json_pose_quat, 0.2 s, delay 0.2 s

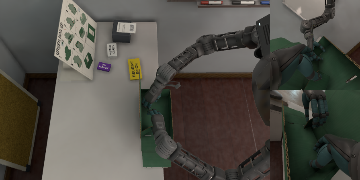R 568 -39 797, 0 1 -100, 71 71 1, 40, tips 16 20 124, 21 75 125, 4 74 125, -12 75 122. L 571 85 854, 31 -36 -88, 3 93 -37, 60, tips 14 -9 125, 21 -84 125, 4 -84 125, -13 -84 122. Base. Camera 662 544 2147, 0 -44 -90, -100 0 0
{"right": {"position": [0.568, -0.039, 0.797], "rotation": [0.001, 0.384, 0.923, 0.004], "gripper": 0.040, "thumb": [0.016, 0.020, 0.124], "index": [0.021, 0.075, 0.125], "middle": [0.004, 0.074, 0.125], "ring": [-0.012, 0.075, 0.122]}, "left": {"position": [0.571, 0.085, 0.854], "rotation": [0.159, -0.014, 0.969, -0.190], "gripper": 0.060, "thumb": [0.014, -0.009, 0.125], "index": [0.021, -0.084, 0.125], "middle": [0.004, -0.084, 0.125], "ring": [-0.013, -0.084, 0.122]}, "base": [0.000, 0.000, 0.000]}

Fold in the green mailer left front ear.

{"right": {"position": [0.562, -0.043, 0.781], "rotation": [-0.001, 0.383, 0.924, -0.001], "gripper": 0.052, "thumb": [0.011, 0.008, 0.125], "index": [0.021, 0.076, 0.125], "ring": [-0.012, 0.075, 0.121]}, "left": {"position": [0.544, 0.127, 0.860], "rotation": [0.103, -0.139, 0.956, -0.237]}}
